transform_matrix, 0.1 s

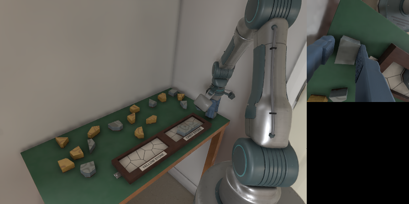R 272 -403 23, 0 0 -100, 4 100 0, 46. Base. Camera 98 477 643, 42 -72 -55, -84 -53 5
matrix: -0.999 0.037 0.004 0.272 0.037 0.999 0.000 -0.403 -0.004 0.000 -1.000 0.023; gripper: 0.046
base: 0.000 0.000 0.000

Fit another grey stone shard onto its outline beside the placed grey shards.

matrix: -0.999 0.037 0.005 0.272 0.037 0.999 0.000 -0.403 -0.004 0.000 -1.000 0.023; gripper: 0.029
